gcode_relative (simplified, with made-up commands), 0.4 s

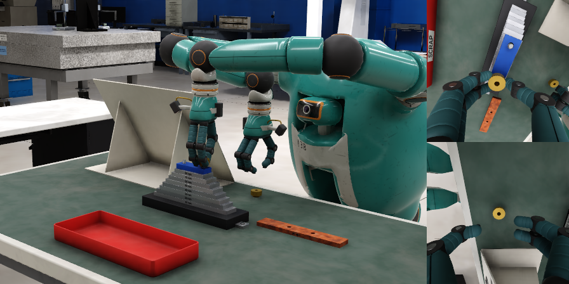R 321 -37 70, -1 -1 -100, 98 18 -1, 48, tips 0 -33 129, 12 31 131, -12 32 131. L 526 0 138, 1 0 -100, -89 -46 -1, 18, tips 0 19 145, 12 -17 146, -12 -17 146. Base. Camera 1454 1155 499, -62 -75 -21, -77 64 1

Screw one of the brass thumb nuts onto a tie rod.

T1 G91 G1 X0.0 Y0.0 Z0.0 A0.0 B0.0 C0.0 S47.7
T2 G91 G1 X0.4 Y2.4 Z-0.2 A0.2 B-0.3 C-51.0 S3.5
